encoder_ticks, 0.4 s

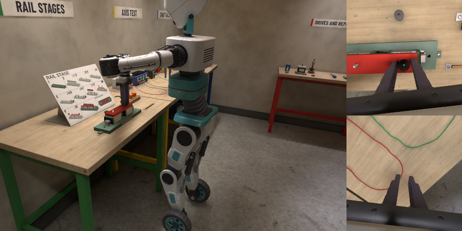R joints 97 78 -101 107 90 -86 -101, 404 -415 122, 0 0 -100, -77 -64 0, 22. L joints 80 60 -89 128 82 -87 -100, 351 229 92, 0 0 -100, 20 -98 0, 37. Torso joints 392. Base. Camera -499 1332 588, 40 -83 -38, -89 -45 5
3153,2937,900,3264,3076,1071,901,22,2959,2731,1040,3501,2978,1057,905,37,392,0,0,2048

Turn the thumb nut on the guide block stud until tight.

3153,2937,900,3265,3076,1071,901,22,2937,2727,1065,3500,2972,1041,1456,37,392,0,0,2048
